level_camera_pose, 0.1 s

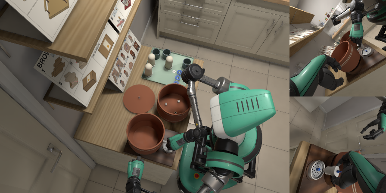R 146 1421 391, -32 86 39, -77 1 -64, 20, tips 14 22 124, 15 71 125, 6 45 63, -10 43 56, -22 41 52. L -40 1310 237, -11 95 29, -24 26 -94, 24, tips 15 -27 124, 24 -66 126, 7 -66 125, -10 -41 66, -22 -39 60. Base. Camera 1556, 0 90 43, 100 0 0
R536855348468586539423501436020t500500500i500500500m500500500r500500500l500500500 L490828309489595529476526406024t500500500i500500500m500500500r500500500l500500500 B500500500

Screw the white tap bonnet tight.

R537855348456587522457500410023t500499500i500503500r500500501 L490828310489595529476526406024m500499500r500500499
